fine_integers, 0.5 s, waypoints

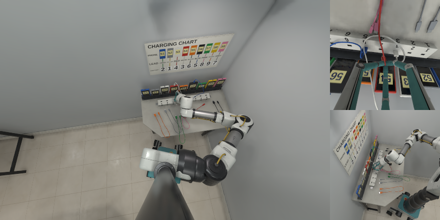R 566 6 89, 54 25 -80, -5 96 26, 0, tips 0 -4 201, 3 4 200, -5 5 200. Base. Camera 38 4 1079, 35 7 -93, 20 -98 0
56551,552,8888,331,25394,3622,0,0,-395,20089,341,397,20023,-475,537,20036,0,0,0

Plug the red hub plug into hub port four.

56535,528,10736,334,25401,3613,1724,0,1385,19396,-1270,-755,19171,1257,-755,19185,2,8,-1
